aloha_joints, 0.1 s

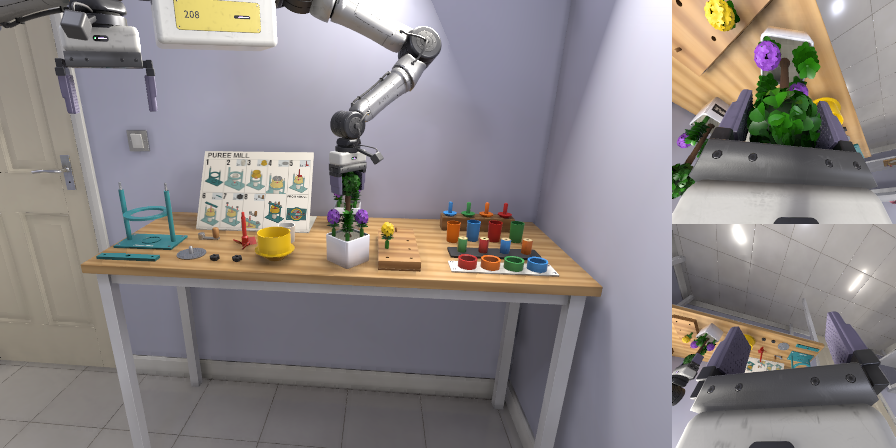R joints 61 43 -65 98 -110 97 -130, 535 -239 478, 0 0 -100, 0 -100 0, 94. L joints 41 61 -107 120 32 -59 -85, 226 294 228, 0 1 -100, 25 -97 -1, 71. Torso joints 749. Base. Camera 1245 -190 503, -87 38 -32, 40 92 -1
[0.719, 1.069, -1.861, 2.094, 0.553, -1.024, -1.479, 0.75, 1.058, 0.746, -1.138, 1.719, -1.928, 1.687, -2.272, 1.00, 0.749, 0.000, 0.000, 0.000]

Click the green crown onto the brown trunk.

[0.754, 1.114, -1.851, 2.180, 0.583, -1.076, -1.489, 0.95, 1.057, 0.745, -1.138, 1.717, -1.929, 1.685, -2.272, 1.00, 0.749, 0.000, 0.000, 0.000]
